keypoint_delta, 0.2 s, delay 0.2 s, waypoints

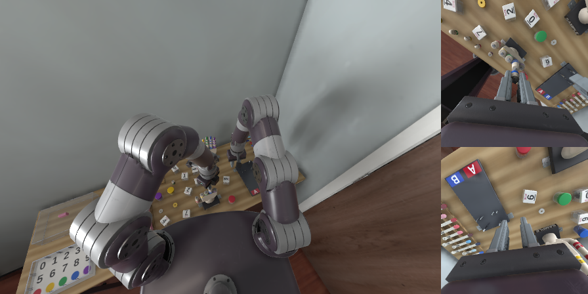R 85 741 446, 0 100 -1, -98 0 -21, 27. L -51 665 285, -1 100 0, 58 0 81, 16. Base. Camera 902, 0 79 61, 100 0 0

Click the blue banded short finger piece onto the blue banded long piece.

R500500500501500500501500500 L501528502491500486510500513 B500500500
